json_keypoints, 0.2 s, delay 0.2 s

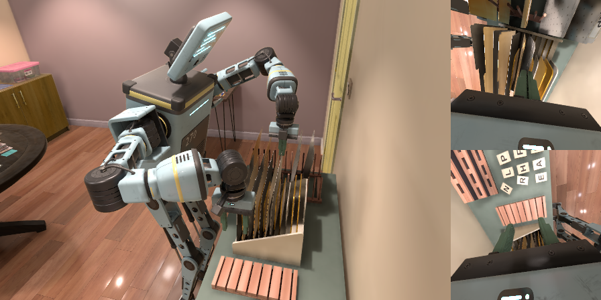R 419 -416 1075, 1 1 -100, -99 -10 -1, 50. L 458 41 1078, -3 -3 -100, 100 9 -3, 1. Base. Camera 647 -995 1686, -34 80 -49, 93 36 -5
{"right": {"points": [418.5, -417.0, 1195.3, 454.0, -412.1, 1075.5, 384.3, -419.4, 1075.1]}, "left": {"points": [461.7, 45.3, 1198.1, 468.8, 42.4, 1077.9, 448.1, 40.4, 1078.6]}, "base": [0.0, 0.0, 0.000]}

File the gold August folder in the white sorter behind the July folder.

{"right": {"points": [418.8, -417.0, 1195.4, 454.2, -412.0, 1075.6, 384.5, -419.3, 1075.2]}, "left": {"points": [461.7, 45.3, 1200.6, 476.3, 43.1, 1080.2, 440.6, 39.7, 1081.3]}, "base": [-0.1, 0.0, 0.000]}
